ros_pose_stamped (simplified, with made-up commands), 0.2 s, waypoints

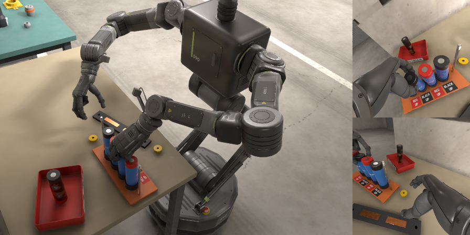R 463 -175 103, -9 51 -86, 98 21 2, 76, tips 15 1 124, 23 93 125, 7 93 125, -10 40 66, -21 39 60. L 488 85 131, -1 -18 -98, -100 3 0, 36, tips 15 -20 124, 24 -70 125, 6 -72 125, -10 -43 56, -22 -42 51. Base. Camera 805 651 925, -49 -52 -69, -78 62 9
right_pose: {position: {x: 0.4631, y: -0.1747, z: 0.1032}, orientation: {x: -0.604, y: -0.751, z: -0.178, w: 0.200}}
right_gripper: {position: 0.0762}
right_thumb: {thumb_x: 0.0152, thumb_y: 0.0013, thumb_z: 0.1242}
right_index: {index_x: 0.0233, index_y: 0.0925, index_z: 0.1250}
right_middle: {middle_x: 0.0066, middle_y: 0.0925, middle_z: 0.1250}
right_ring: {ring_x: -0.0096, ring_y: 0.0399, ring_z: 0.0659}
right_little: {little_x: -0.0213, little_y: 0.0387, little_z: 0.0599}
left_pose: {position: {x: 0.4884, y: 0.0846, z: 0.1306}, orientation: {x: 0.694, y: -0.715, z: 0.061, w: 0.066}}
left_gripper: {position: 0.0359}
left_thumb: {thumb_x: 0.0152, thumb_y: -0.0200, thumb_z: 0.1237}
left_index: {index_x: 0.0240, index_y: -0.0700, index_z: 0.1252}
left_middle: {middle_x: 0.0057, middle_y: -0.0718, middle_z: 0.1252}
left_ring: {ring_x: -0.0104, ring_y: -0.0431, ring_z: 0.0556}
left_little: {little_x: -0.0220, little_y: -0.0422, little_z: 0.0506}
base: {forward: 0.0000, left: 0.0000, turn_left: 0.000}

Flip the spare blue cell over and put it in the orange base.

right_pose: {position: {x: 0.4135, y: -0.2014, z: 0.0428}, orientation: {x: -0.584, y: -0.806, z: -0.054, w: 0.073}}
right_gripper: {position: 0.0763}
right_thumb: {thumb_x: 0.0152, thumb_y: 0.0011, thumb_z: 0.1242}
right_index: {index_x: 0.0233, index_y: 0.0927, index_z: 0.1250}
right_middle: {middle_x: 0.0064, middle_y: 0.0919, middle_z: 0.1255}
right_ring: {ring_x: -0.0098, ring_y: 0.0397, ring_z: 0.0652}
right_little: {little_x: -0.0211, little_y: 0.0386, little_z: 0.0600}
left_pose: {position: {x: 0.4865, y: 0.0838, z: 0.1518}, orientation: {x: 0.694, y: -0.714, z: 0.060, w: 0.066}}
left_gripper: {position: 0.0552}
left_thumb: {thumb_x: 0.0152, thumb_y: -0.0102, thumb_z: 0.1237}
left_index: {index_x: 0.0241, index_y: -0.0831, index_z: 0.1252}
left_middle: {middle_x: 0.0057, middle_y: -0.0850, middle_z: 0.1248}
left_ring: {ring_x: -0.0104, ring_y: -0.0416, ring_z: 0.0596}
left_little: {little_x: -0.0220, little_y: -0.0407, little_z: 0.0536}
base: {forward: 0.0003, left: -0.0003, turn_left: 0.001}
